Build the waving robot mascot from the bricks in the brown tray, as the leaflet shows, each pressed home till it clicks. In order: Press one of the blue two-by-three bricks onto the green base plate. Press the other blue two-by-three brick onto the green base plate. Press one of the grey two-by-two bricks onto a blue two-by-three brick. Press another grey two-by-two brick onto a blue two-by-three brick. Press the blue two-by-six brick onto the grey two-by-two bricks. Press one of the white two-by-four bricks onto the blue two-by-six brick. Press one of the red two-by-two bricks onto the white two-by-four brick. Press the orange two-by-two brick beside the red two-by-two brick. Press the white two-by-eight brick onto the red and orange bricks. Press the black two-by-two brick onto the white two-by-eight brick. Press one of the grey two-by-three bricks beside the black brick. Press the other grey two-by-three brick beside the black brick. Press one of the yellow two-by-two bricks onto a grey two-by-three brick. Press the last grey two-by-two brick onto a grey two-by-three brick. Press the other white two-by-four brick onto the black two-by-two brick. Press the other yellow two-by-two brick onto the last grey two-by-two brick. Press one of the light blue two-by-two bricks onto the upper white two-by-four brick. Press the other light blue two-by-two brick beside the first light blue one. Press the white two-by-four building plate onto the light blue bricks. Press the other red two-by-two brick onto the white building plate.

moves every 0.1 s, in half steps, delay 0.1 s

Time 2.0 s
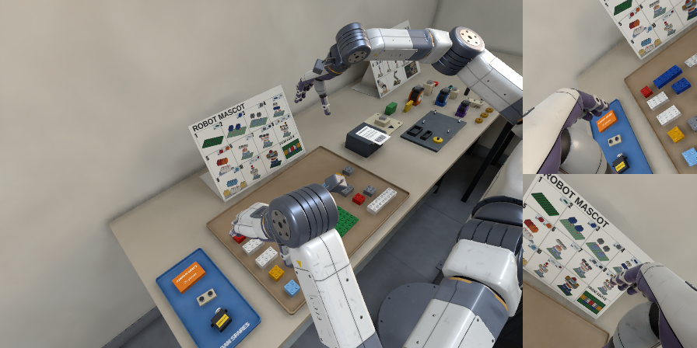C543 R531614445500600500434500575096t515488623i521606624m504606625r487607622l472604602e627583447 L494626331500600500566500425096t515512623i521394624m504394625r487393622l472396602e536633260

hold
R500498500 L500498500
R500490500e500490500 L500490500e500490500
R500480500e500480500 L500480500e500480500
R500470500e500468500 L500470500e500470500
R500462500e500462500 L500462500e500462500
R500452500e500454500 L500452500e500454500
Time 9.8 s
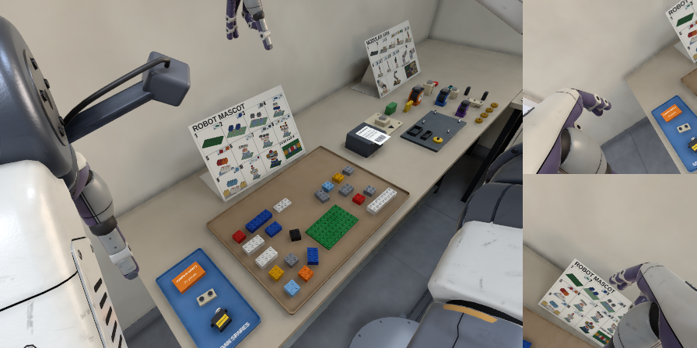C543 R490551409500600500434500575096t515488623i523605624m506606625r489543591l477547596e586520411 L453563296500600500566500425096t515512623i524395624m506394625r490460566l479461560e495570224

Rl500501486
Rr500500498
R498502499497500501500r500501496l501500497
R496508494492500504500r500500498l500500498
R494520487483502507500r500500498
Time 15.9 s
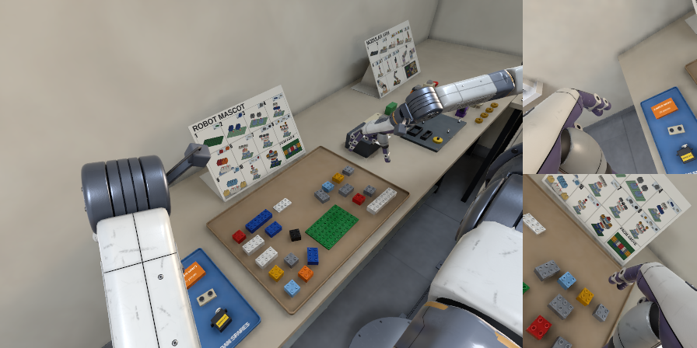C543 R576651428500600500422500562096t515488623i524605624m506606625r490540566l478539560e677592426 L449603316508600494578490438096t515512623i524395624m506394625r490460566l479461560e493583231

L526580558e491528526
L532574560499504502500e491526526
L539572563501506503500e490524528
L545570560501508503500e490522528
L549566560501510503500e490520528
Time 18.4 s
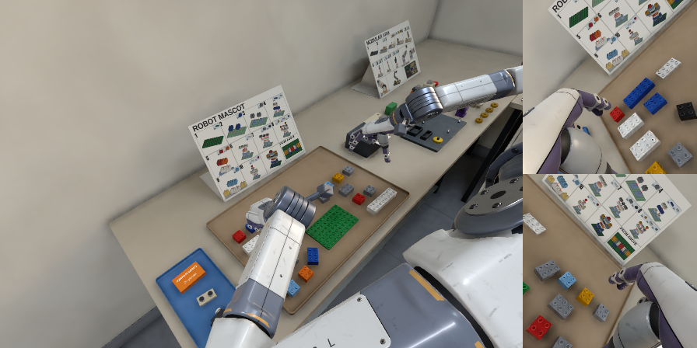C543 R576651428500600500422500562096t515488623i524605624m506606625r490540566l478539560e678592426 L496651357500600500552500414096t515512623i524395624m506394625r490460566l479461560e483595257

hold
L501502504500502500500t500491501i500512501m500509500
L500506513500506500500t500488501i500515501m500512500
L500514525500518500500t500487501i500513500m500512500
L497524537500536500500t500488500i500504500m500512500
L497534544500550500500t500494500i500505500m500505500
L499538546500558500500t500495500m500505500
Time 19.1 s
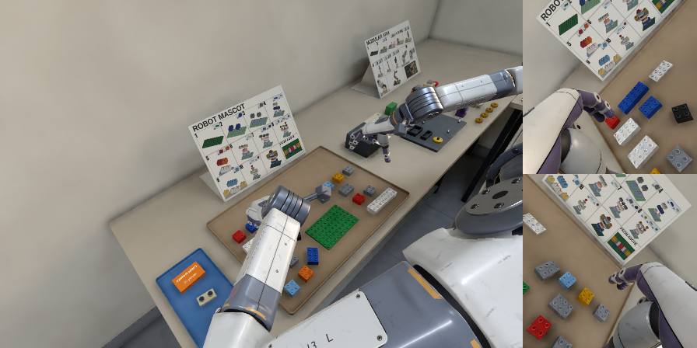C543 R576651428500600500422500562096t515488623i524605624m506606625r490540566l478539560e678592426 L496654362500600500541500409074t515498624i524410625m506408625r490460566l479461560e482596259

L499540546500558500500t500494500
L499540546502558501500t500498500
L499540546502558501500t500493500i500504500m500503500l500500499
L497540544502558501500t500501500i499500500m500501500l500501500
L497540544500558500500t500502500i500499500
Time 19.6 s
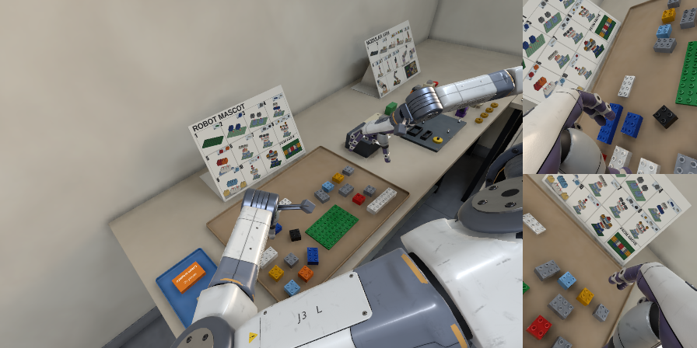C543 R576651428500600500422500562096t515488623i524605624m506606625r490540566l478539560e677592426 L495664373500600499493499400062t515491624i524414625m506413625r490460566l479461560e480596270

L497544544500558500500i500498500
L497544544500558500500
L499546540500558500500
L499542538502556501500
L501540532502552501500
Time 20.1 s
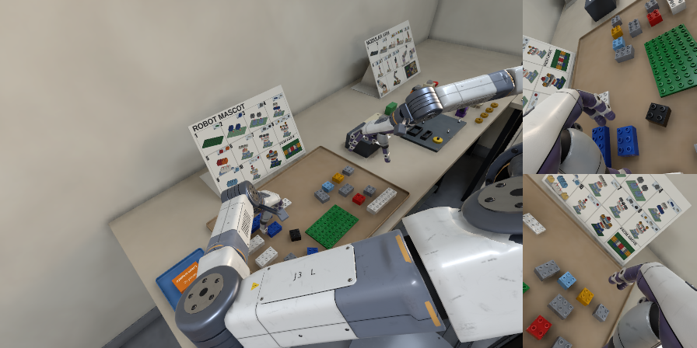C543 R576651428500600500422500562096t515488623i524605624m506606625r490540566l478539560e677592426 L495675383500600499446499416064t515493624i524414625m506414625r490460566l479461560e481599289

L502536524502542501500
L502528513500528500500
L500518506500514500500
L499510502
hold
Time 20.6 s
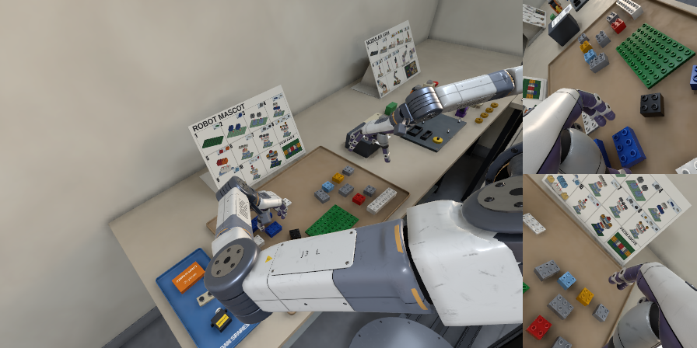C543 R576651428500600500422500562096t515488623i524605624m506606625r490540566l478539560e677592426 L495683389500600500423500436064t515493624i524414625m506414625r490460566l479461560e486605302

hold
hold
L501528503t500490500i500509500m500509500
L502554505t500488500i500512500m500512500
L503550503t500488500i500512500m500512500e519518519
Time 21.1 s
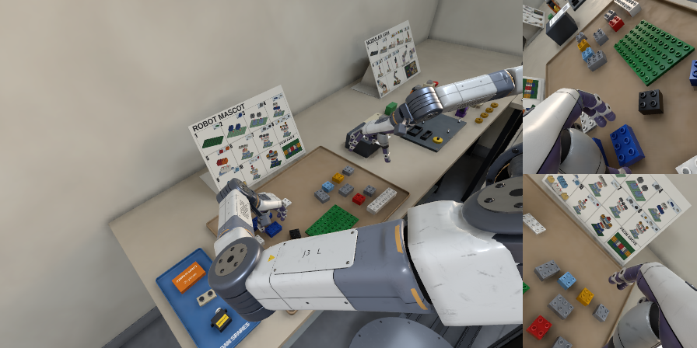C543 R576651428500600500422500562096t515488623i524605624m506606625r490540566l478539560e678592426 L495687389500600500423500437055t515489624i524418626m506418625r490460566l479461560e487606303

L501526503t500490500i500510500m500511500e507506511
Lt500496499i500503499m500502499
Lt501480496i499508498m500508497r500500498l500499498
L499502497499500502500t503465490i498514497m500514495r500500497l501500497
Lt504462488i498518496m500517494
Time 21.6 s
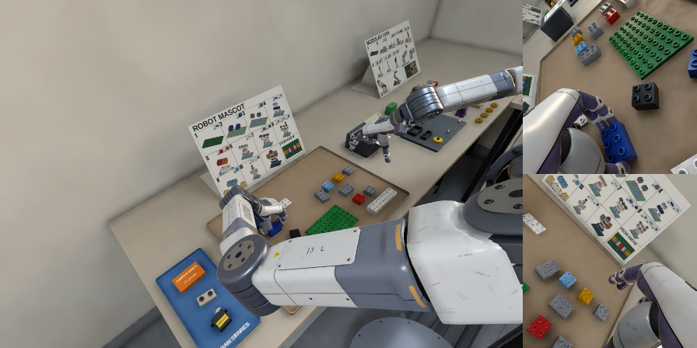C543 R576651428500600500422500562096t515488623i524605624m506606625r490540566l478539560e678592426 L496691390500600500423500436043t515483624i524425625m506425625r490460565l479461559e490608306

L500502500t504462487i498520495m500519494r500500497l501499497
L500500500500498500500t504462487i498521495m499520494r500500497l501500497
L504486501500494500500
L508472501500486500500r500500497l500500498
L520456503500470500500
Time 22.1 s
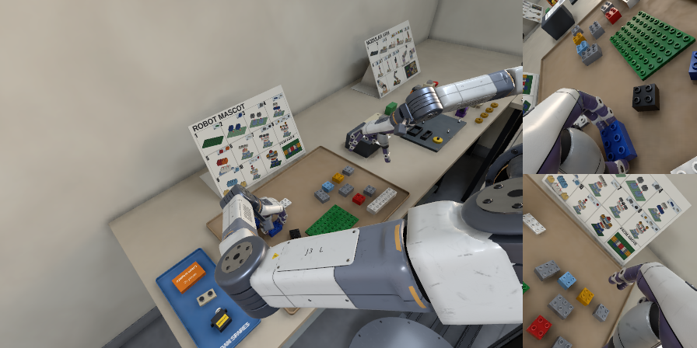C543 R576651428500600500422500562096t515488623i524605624m506606625r490540566l478539560e678592426 L496690390500600500425500434041t515482624i523425625m506425625r490460561l479461555e489608305

L537452503500454500500r500499497l500499498
L554458504500448500500
L564470506501446498500
L568480507501448498500r500499498l500499499e502506477
L569486508501448498500
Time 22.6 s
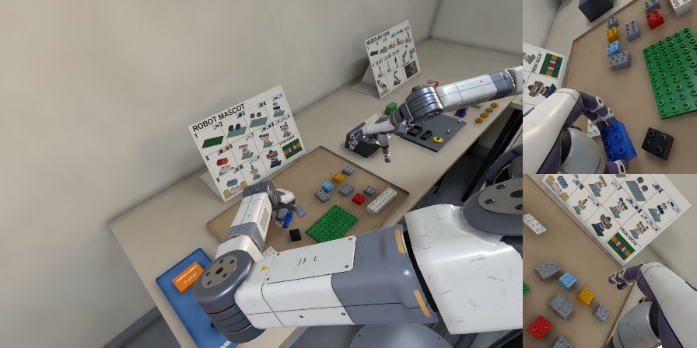C543 R576651428500600500422500562096t515488623i524605624m506606625r490540566l478539560e678592426 L507681390499600499455499410041t515482624i523425625m506425625r490459558l479460552e483603295

L571494508501446498500
L573498509500444500500r499498499l500499499
L575502510500442500500
L575504510500440500500
L573508509500440500500
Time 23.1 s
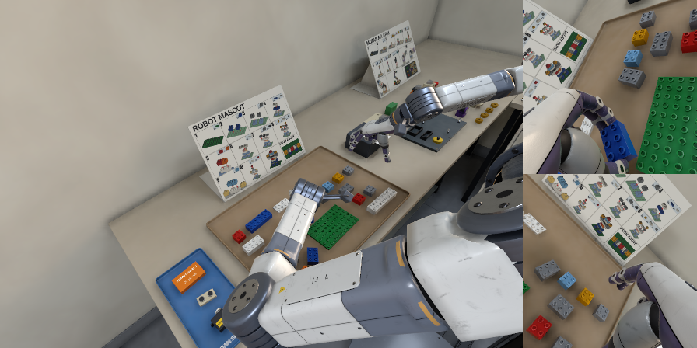C543 R576651428500600500422500562096t515488623i524605624m506606625r490540566l478539560e678592426 L525679392501600499500499400041t515482624i523425625m506425625r490457556l478458551e492615292

L573510509499442502500
L573514509499440502500e593564531
L574518507499440502500e597556536
L568522507499446502500
L562524505499452502500
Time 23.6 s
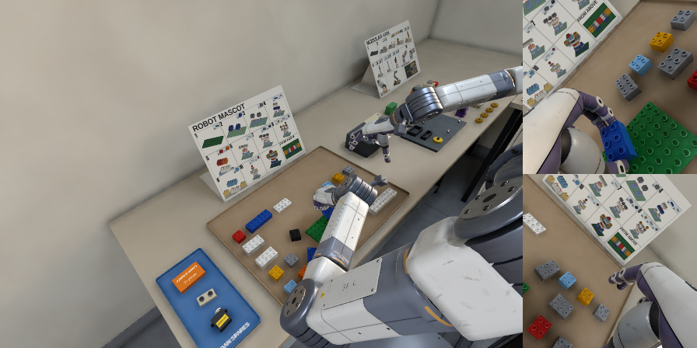C543 R576651428500600500422500562096t515488623i524605624m506606625r490540566l478539560e677592426 L543682394501600500549500413041t515482624i523425625m506425625r490457556l478458551e513631297

L543524505499464502500
L527522501500478500500
L511518500498490499500
hold
hold
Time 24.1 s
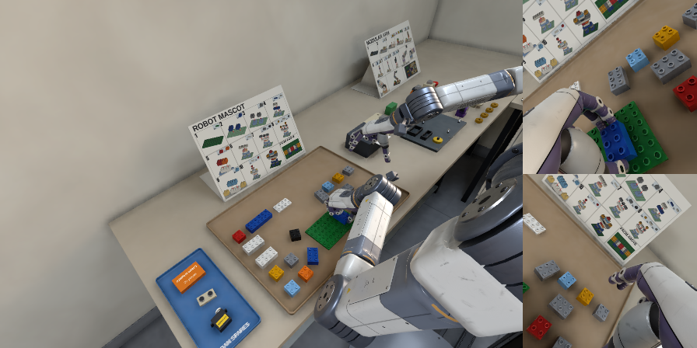C543 R576651428500600500422500562096t515488623i524605624m506606625r490540566l478539560e677592426 L551687395500600500567500426041t515482624i523425625m506425625r490457556l478458551e529637302

L500500500499500502500
hold
hold
Rt500506501i500491501m500493500 L496504499
Rt500512501i500485501m500488500 L492510497500498500500
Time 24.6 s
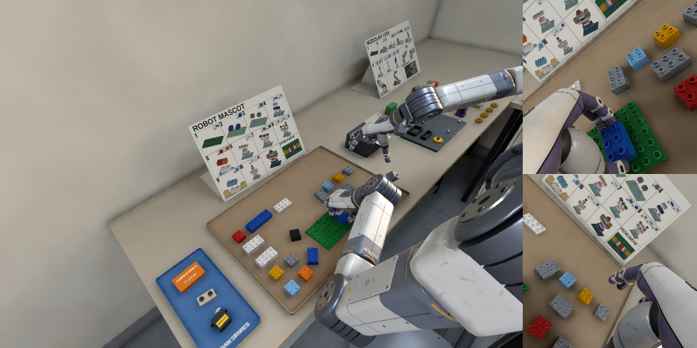C543 R576651428500600500422500562096t515488623i524605624m506606625r490540566l478539560e678592426 L551687395500600499567500426041t515482624i523425625m506425625r490457556l478458551e529637302

Rt500512501i500486501m500488500 L494512498
Rt500513500i500489500m500488500 L500510500
Rt500512500i500489500m500488500 L503506497
Rt500513500i500490500m500488500 L502504494
Rt500506500i500496500m500490500 L499504497
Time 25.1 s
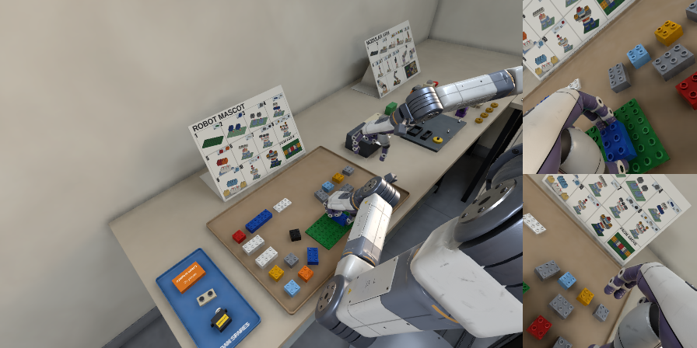C543 R576651428500600500422500562063t515507624i524584626m506587625r490540566l478539560e678592426 L550689394500600500568500427041t515481624i523425625m506425625r490457556l478458551e529637302

Rt500504500i500496500m500495500 L497504503
Rt500503500m500497500 L499504504
L503504503
Rt501513499i499493499m500493499r500501498l500500498 L503502499
Rt500504500i500498500m500498500r500501500l501500500 L502504494
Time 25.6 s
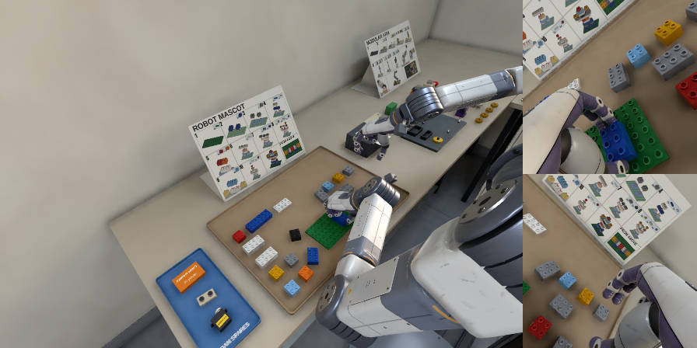C543 R576651428500600500422500562049t515514624i524578626m506579625r490540566l478539560e678592426 L550689395499600500568500427041t515482624i523426625m506426625r490457556l478458551e529637302

Rt500499500i500501500m500501500 L501508496
Rm500503500r500500501l500500501 L501514498
L500518500
L498522499
L498524499
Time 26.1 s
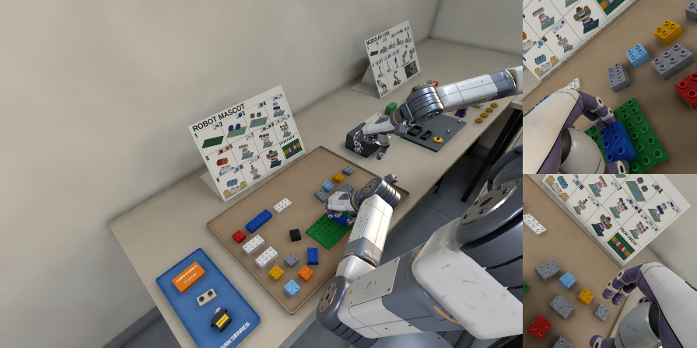C543 R576651428500600500422500562048t515515624i524578625m506578625r490540566l478539560e678592426 L551689394499600500568501427041t515482624i523426625m506426625r490457556l478458551e530638302

L500524500
hold
hold
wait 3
R498502506
R497502508
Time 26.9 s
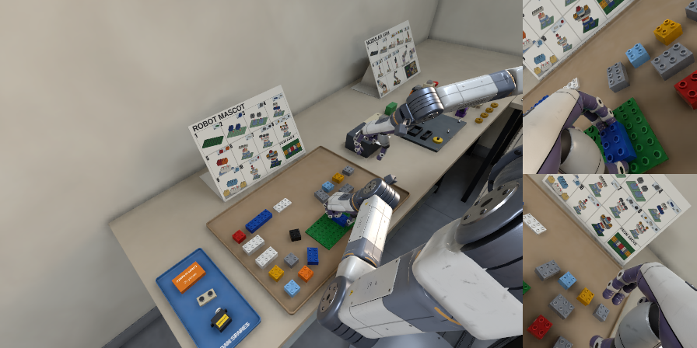C543 R576651428500600500422500562048t515515624i524578625m506578625r490540566l478539560e677592426 L550690395500600501568501427041t514483624i523427625m505426625r490457556l478458551e530638302

hold
hold
hold
L499512497t502477495i499511498m500510497e494498500
L499502497t500498500i500501500m500501500
L501500498t500502500i500498500m500498500
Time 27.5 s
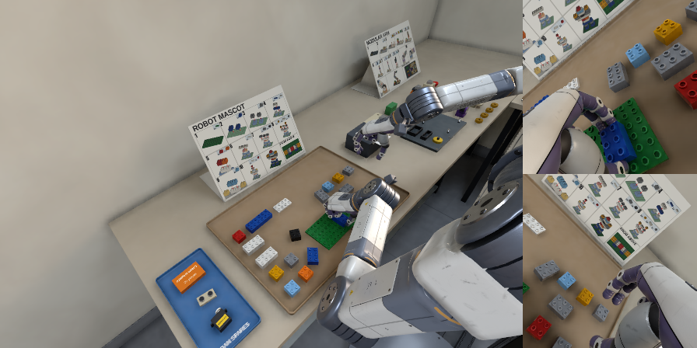C543 R576651428500600500422500562048t515515624i524578625m506578625r490540566l478539560e677592426 L550690395500600500568501427041t514483624i523426625m505426625r490457556l478458551e530638302

L501500498t500504500i500496500m500497500
Lt500508500i500491500m500491500r500501502l500501501
L499496497500502500500t500512500i500487500m500487500r500502504l500502504
R500502500 L495486496500506500500t500507500i500492500m501491500r500501503l501503504
L490472492500512500500t501502500m501496500r500501506l501501505
